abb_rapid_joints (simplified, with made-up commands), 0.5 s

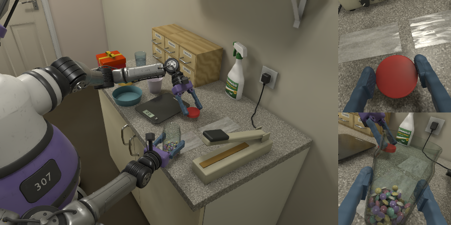R joints 65 -21 -106 60 -105 -11 -2, 373 386 62, 7 99 -10, 100 -7 0, 66. L joints -35 51 53 94 -81 73 -57, 358 612 62, 66 -35 -67, -47 -88 0, 60. Torso joints 276. Camera 695 -254 712, -37 72 -59, 89 46 0
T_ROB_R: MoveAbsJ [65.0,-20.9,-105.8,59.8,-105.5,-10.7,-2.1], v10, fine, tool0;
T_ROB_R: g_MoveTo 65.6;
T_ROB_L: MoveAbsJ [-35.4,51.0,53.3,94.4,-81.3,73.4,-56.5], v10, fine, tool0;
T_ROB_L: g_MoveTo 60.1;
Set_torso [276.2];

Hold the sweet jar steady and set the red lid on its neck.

T_ROB_R: g_MoveTo 56.1;
T_ROB_L: MoveAbsJ [-37.5,55.2,64.6,106.2,-80.0,80.0,-40.2], v300, fine, tool0;
T_ROB_L: g_MoveTo 50.8;
